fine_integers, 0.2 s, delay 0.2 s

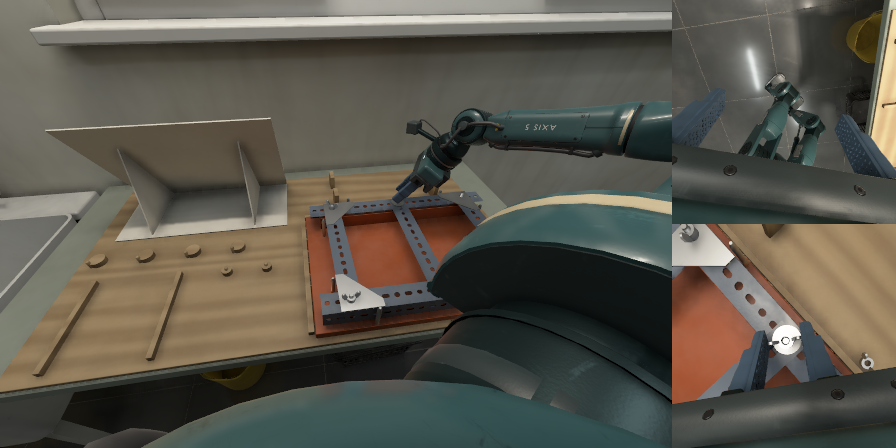R 397 -498 103, 45 24 -86, 48 -88 0, 32. L 278 366 289, 1 0 -100, 62 -78 1, 110. Base. Head -39 43. Camera 94 -52 480, 57 -46 -68, -63 -78 0
39690,-49816,10293,-28171,-7224,-7855,3177,27829,36593,28918,29626,10332,109,11000,0,0,0,-6798,7503

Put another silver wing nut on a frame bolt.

39618,-49762,10021,-28168,-7219,-7854,4706,27815,36582,28921,29626,10332,109,11000,-6,-5,-2,-6804,7503
